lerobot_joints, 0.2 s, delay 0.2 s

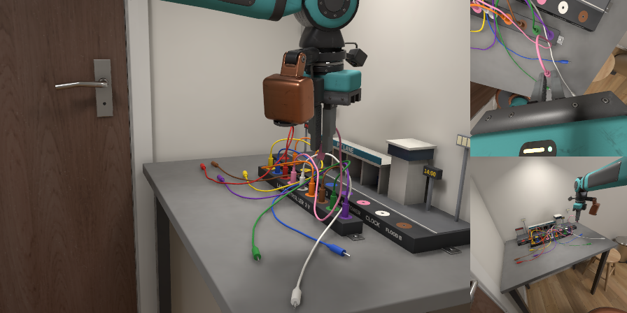R joints 10 0 98 3 78 136, 666 -95 172, 7 4 -100, 55 -84 0, 10. Camera 292 -757 342, 31 92 -25, 95 -32 1
{"j1.pos": 10.0, "j2.pos": 0.1, "j3.pos": 98.4, "j4.pos": 3.0, "j5.pos": 77.8, "j6.pos": 136.3, "grip.pos": 10}

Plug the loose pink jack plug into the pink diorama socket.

{"j1.pos": 6.4, "j2.pos": 2.9, "j3.pos": 98.2, "j4.pos": 11.7, "j5.pos": 58.3, "j6.pos": 149.6, "grip.pos": 0}
